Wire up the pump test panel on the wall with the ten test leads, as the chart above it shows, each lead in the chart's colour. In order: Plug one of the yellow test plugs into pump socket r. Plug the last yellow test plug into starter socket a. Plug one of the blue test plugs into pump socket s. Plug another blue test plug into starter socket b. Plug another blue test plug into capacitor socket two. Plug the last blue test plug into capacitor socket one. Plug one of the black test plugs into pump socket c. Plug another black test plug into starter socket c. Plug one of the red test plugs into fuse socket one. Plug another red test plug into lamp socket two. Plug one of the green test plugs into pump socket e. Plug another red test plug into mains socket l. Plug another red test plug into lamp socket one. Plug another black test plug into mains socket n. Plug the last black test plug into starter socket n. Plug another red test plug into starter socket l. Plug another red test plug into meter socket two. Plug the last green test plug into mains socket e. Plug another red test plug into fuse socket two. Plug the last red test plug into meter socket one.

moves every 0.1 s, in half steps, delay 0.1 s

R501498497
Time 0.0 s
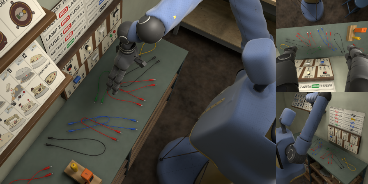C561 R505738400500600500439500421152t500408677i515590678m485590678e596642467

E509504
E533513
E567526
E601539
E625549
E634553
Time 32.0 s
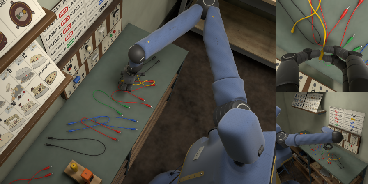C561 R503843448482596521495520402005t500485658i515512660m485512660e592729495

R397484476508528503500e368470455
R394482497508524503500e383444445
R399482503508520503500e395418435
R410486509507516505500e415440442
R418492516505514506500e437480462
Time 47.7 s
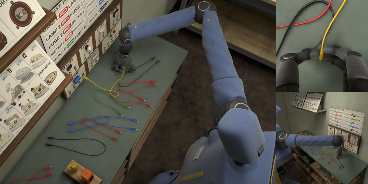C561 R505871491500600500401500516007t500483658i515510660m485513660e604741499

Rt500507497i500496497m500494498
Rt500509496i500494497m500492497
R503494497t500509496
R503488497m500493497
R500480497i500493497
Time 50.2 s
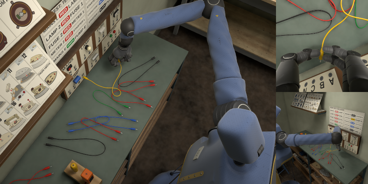C561 R495843489485598510418493443004t500484659i515510660m485512661e612730499

R515480527519440507500e560532508
R502490536519448507500e546538507
R479506540515460505500e514524504
R459522535508478503500e480512501
R457528530504490502500e466508500
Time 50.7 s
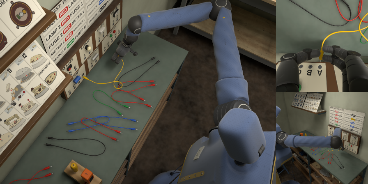C561 R493842498474595515453501412004t500484659i515510660m485512661e618735500

R463526522e465506499
R475516514
R484510509
R490502504
hold
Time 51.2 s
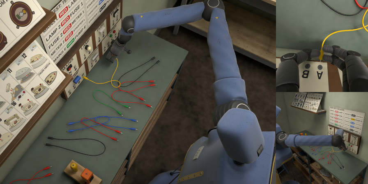C561 R485848504474595515455502410004t500484659i515510660m485512661e612735499

R500498497
hold
hold
hold
hold
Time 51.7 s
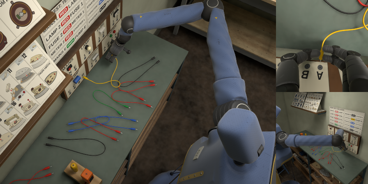C561 R485848504473595515455502411004t500484659i515510660m485512661e612736499

R493488501
R484482503
R483486504
R486494505
R488498505
R491498502
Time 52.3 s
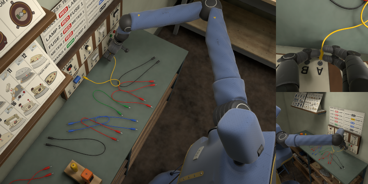C561 R481847505473595515455501411004t500484659i515510660m485512661e608735499

R494498502
R496498501
hold
hold
hold
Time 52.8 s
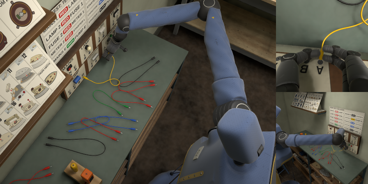C561 R479847506473595515455502411004t500484659i515510660m485512661e607735499

R500496500
hold
hold
hold
R500496497t500504498i500496498m500496498
hold
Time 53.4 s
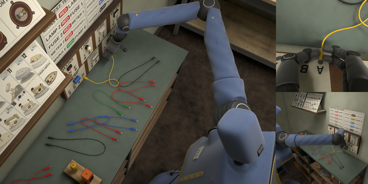C561 R479847506473595515455502411003t500485659i515510660m485511660e607735499

Rt500505497m500495498
hold
Rt500507497i500495498
hold
Rt500508496i500494497m500494497
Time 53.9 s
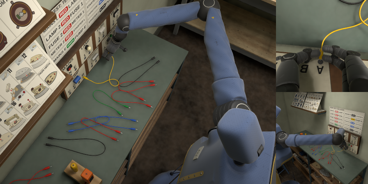C561 R479847506473595515455502411003t500485659i515509660m485511660e607735499

hold
Rt500509495i500493496m500493497
R500494497t500509494i500492496m500493496
R499490498501500502500t500509495i500493496m500493497
R497486500t500508495i500494497m500494497
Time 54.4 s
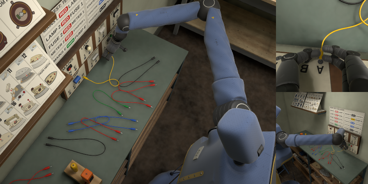C561 R479847506473595515455502411002t500485659i515509660m485511660e607735499

R496482498501502504500t500507495m500495497
R496480498500502506500t500506496i500495497m500495497
R499482498500502506500
R497482497i500495498
R495484497503500503500
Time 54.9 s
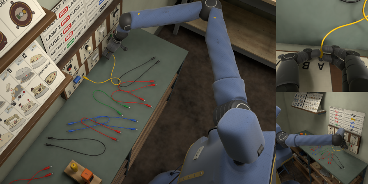C561 R479844507470594515454500411003t500485659i515509660m485511661e609735499

R495486497e496492498
R495488497t500506497e497496500
Re497500500
R496492498
hold
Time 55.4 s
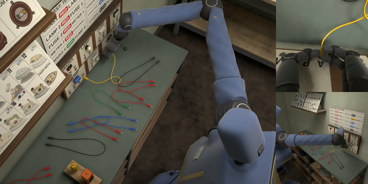C561 R479843507470594516454501411001t500484660i515508660m485508659e609734499

hold
hold
hold
hold
R497494497
R495492497t500511494i500492496m500496499
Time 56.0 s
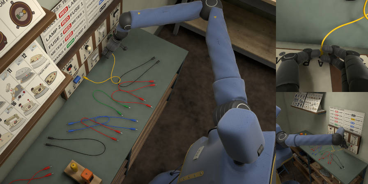C561 R478843507470594516454501411000t500485660i515509661m485506658e609734499

R492490497500500503500t500517489i500487492m500491495
R490490498502500506500t500519487i500484491m500490495
R490488498505498509500t500520487i500483490m500492496
R489486496506498510500t500520486i500482489m500494497
R487488498506498513500t500521485i500481489m500494497
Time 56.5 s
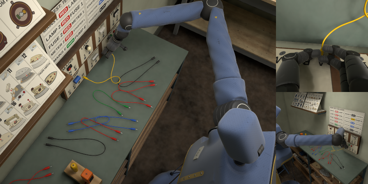C561 R478842507467593518454501411000t500486660i515510661m485499655e612735499

R486490499508500515500i500480489
R486490499508498515500
R484490500508498515500
R486492499508498515500
R487492498506500513500
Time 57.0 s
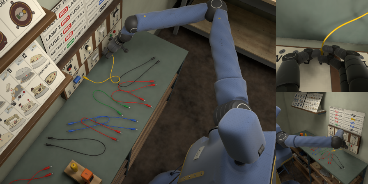C561 R477843508457587523454501411000t500486660i515510661m485498656e618738500

R487490498504500510500
hold
hold
R495494497
R502496496
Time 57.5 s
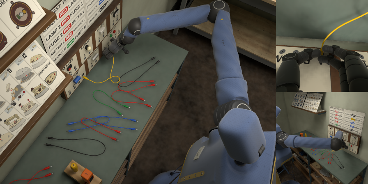C561 R477843508454585525453500412000t500486661i515509661m485498656e621740500

R503496495
hold
R500494494t500522484m500494496
hold
Rt500522485i500481489
R500494494500498500500t500515490i500487492m500501499
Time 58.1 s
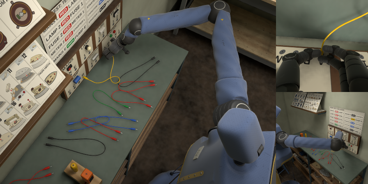C561 R477843508453585525453500412000t500487661i515510662m485498656e622740500

Rt500501496i500501496m500513502
Rt500492498i500511498m500517503
Rt500489498i500512498m500515503
Rt500489500i500512501m500514503
Rt500496500i500505501
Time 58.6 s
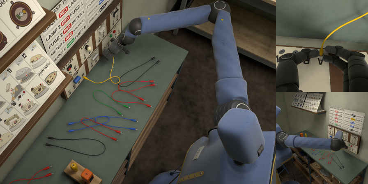C561 R477842507453585525454500411019t500477659i515521660m485516659e622740500

hold
Ri500499500m500502500
hold
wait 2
R512480492
R524466485e526492499
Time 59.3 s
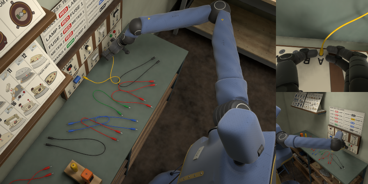C561 R478841507453585525454500411022t500477659i515522660m485521660e623740500

R538456477
R547454469502498499500
R560460456503490495500
R562468443508480491500
R550484435512464484500
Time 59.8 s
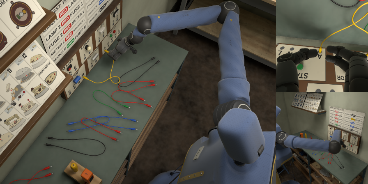C561 R491831498453585524461504408022t500477659i515522660m485521660e636741500

R533498429517448477500e499488498
R522508425520440474500
R519510425519438473500
R522510425517438474500
R522508425517440477500
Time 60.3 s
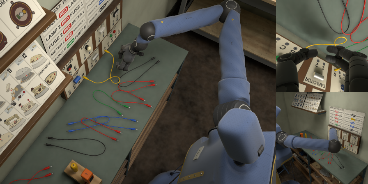C561 R498833479461591516514523404022t500477659i515522660m485521660e632737500

R521510423518440479500e462478499
R521510423518440479500e459474499
R521510423517438480500e460478497
R521510423517438483500
R521508423515438484500
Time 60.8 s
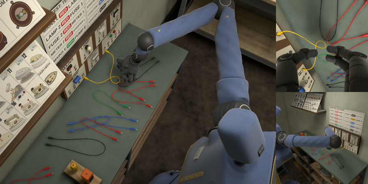C561 R504837460470594513567530432022t500477659i515522660m485521660e622731499

R522510422514438485500
R524510421512436484500e462484496
R524510421511436485500e457484493
R521510421511434485500e455484494
R521510423509434486500e452488491
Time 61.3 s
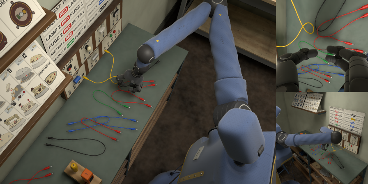C561 R510840439476597508596525485022t500477659i515522660m485521660e610726498

R521510423508432485500e454484493
R520510422507432486500e450488491
R518510420505430488500e448490489
R515510423505430488500e444488488
R515508423505428488500e439486484
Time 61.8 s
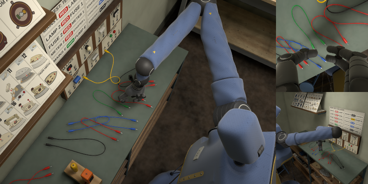C561 R515844420485599503587512547022t500477659i515522660m485521660e593721494

R515510423505428488500e430490481
R518510423505430488500e428490478
R519510425504434489500e427492474
R522508428502438490500e431496473
R524510434502444490500e435500474
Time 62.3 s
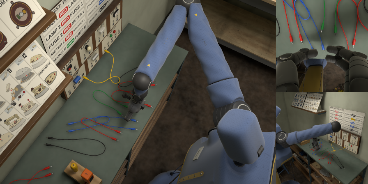C561 R520847400494600501543502590022t500477659i515522660m485521660e571717486

R525514441501452492500e445504476
R523520451499460493500e453510480
R518528463499472496500
R512534477500484497500
R506528489
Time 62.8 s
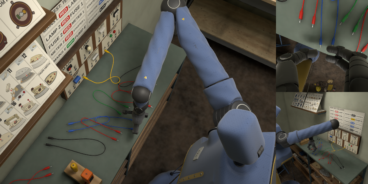C561 R525853389500600501512499599022t500477659i515522660m485521660e556719479

R502518496500498500500
R502508499
hold
hold
hold
R492508497
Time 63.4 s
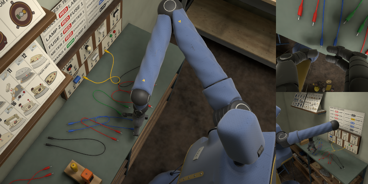C561 R526856389500600501511500599022t500477659i515522660m485521660e555722479

R485520498500502500500
R479528500
R479528500498502501500
R482526500
R486524499500502500500e494518502
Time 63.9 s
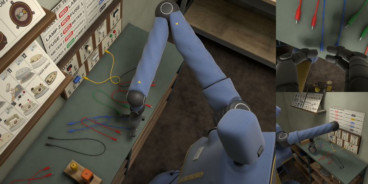C561 R521863389500600500513500599022t500477659i515522660m485521660e552728479

R489524496e492516499
R493524495e494520502
R498520494e497520503
R499514493e496516501
R501514492e497516503
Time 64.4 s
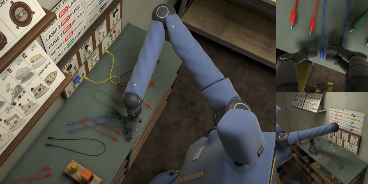C561 R518869389500600500513500599022t500477659i515522660m485521660e548732478

R501510492e497512500
R501508492
R500506494
hold
Rm500500501
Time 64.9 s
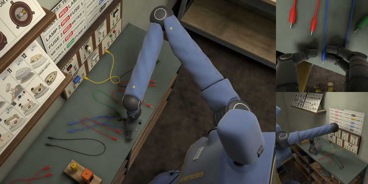C561 R518871388500600500513500599022t500477658i515521659m485521659e547733477

hold
hold
R503500495i500500502m500500502
R503496495
R505500496i500501502
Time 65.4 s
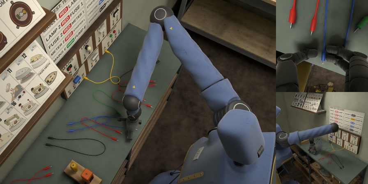C561 R519871388500600500513500599022t500477658i515521660m485521660e547732477

R503508497
Ri500501501
Rm500501501
hold
hold
Rt500505501i500496501m500496501
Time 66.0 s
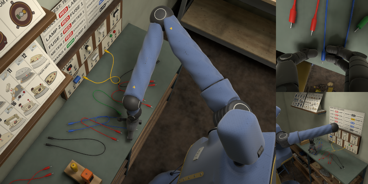C561 R519871388500600500513500599022t500477658i515521660m485521660e547733477

Rt500505500
Ri500495500m500495500
Rt500503500i500495500m500495500
hold
Rt500502501i500496501m500496501
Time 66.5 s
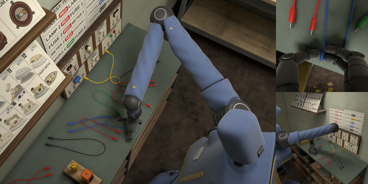C561 R519871388500600500513500599010t500483658i515515659m485515659e547733477

R502506496t500503501i500496501m500496501
Ri500496501
Rt500498501i500496501m500501501
Rt500501500i500499500m500499500
Rt500505498i500497499m500496499
